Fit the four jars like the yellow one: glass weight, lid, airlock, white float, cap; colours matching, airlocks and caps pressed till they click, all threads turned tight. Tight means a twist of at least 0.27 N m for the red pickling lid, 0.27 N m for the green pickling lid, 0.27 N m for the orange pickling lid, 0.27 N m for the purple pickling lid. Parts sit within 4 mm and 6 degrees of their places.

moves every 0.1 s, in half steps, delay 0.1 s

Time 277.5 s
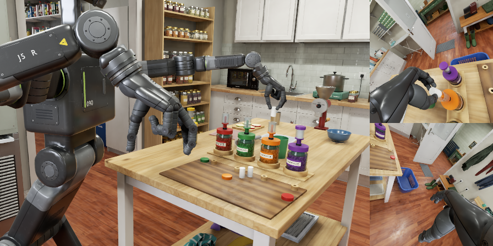C513 R489540384500600500600500500090t515494624i524600625m506600625r490541566l479539560e394519362 L598549573499600499401499515014t515467624i524439625m506438625r490458556l478458551e498508593

L499524504502498499500
hold
hold
hold
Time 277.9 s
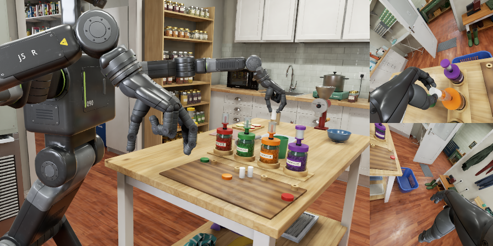C513 R489540384500600500600500500090t515494624i524600625m506600625r490541566l479539560e394519362 L599553574499600500401499514014t515467624i524439625m506438625r490458556l478458551e499510592

L498498501
hold
L498502499498500501500
L494510500496500499500
L492520500
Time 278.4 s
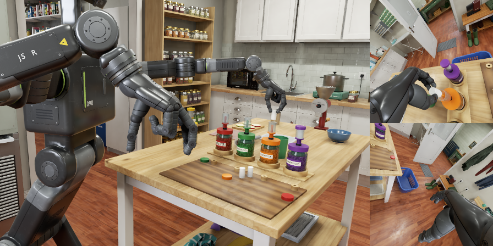C513 R489540384500600500600500500090t515494624i524600625m506600625r490541566l479539560e394519362 L598554573499600499401499514014t515467624i524439625m506438625r490458556l478458551e498511593

L494528502
L498530499
L498528501498500501500
L498522501
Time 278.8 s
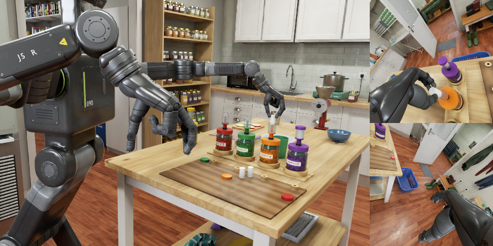C513 R489540384500600500600500500090t515494624i524600625m506600625r490541566l479539560e394519362 L598560573499600498401500514014t515467624i524439625m506438625r490458556l478458551e498514594

L498516501
L498508501
hold
hold
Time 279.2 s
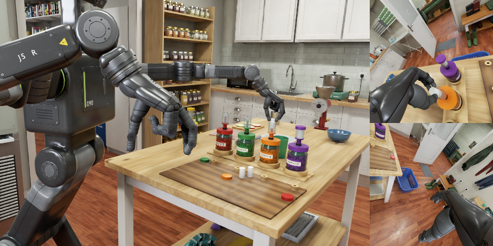C513 R489540384500600500600500500090t515494624i524600625m506600625r490541566l479539560e394519362 L598562573499600497401500514014t515467624i524439625m506438625r490458556l478458551e498515594

hold
L498496501t500493498i499504499m500504499
Lt501500500i500501500m500501500
L498494501t500501500i500499500m500499500
L496494501t500501500i500498500m500498500
L496494501t500501500i500497500m500497500
